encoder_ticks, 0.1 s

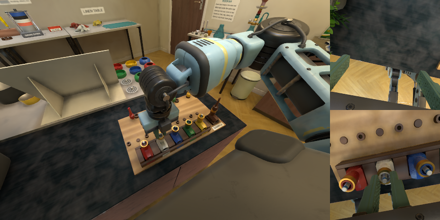R joints 139 36 -102 125 -83 80 -93, 410 -122 111, 0 0 -100, 0 -100 0, 18. L joints 153 58 -94 116 113 -101 60, 438 271 261, 0 0 -100, 0 -100 0, 110. Torso joints 278. Base. Head -29 48. Camera 222 -38 466, 59 -32 -74, -48 -88 0
3633,2458,882,3470,1106,2960,991,18,3793,2704,981,3369,3331,895,2733,110,278,0,0,2048,1719,2594

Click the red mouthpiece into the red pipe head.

3655,2447,897,3435,1141,2977,991,18,3794,2704,981,3368,3331,895,2733,110,277,0,0,2048,1720,2594
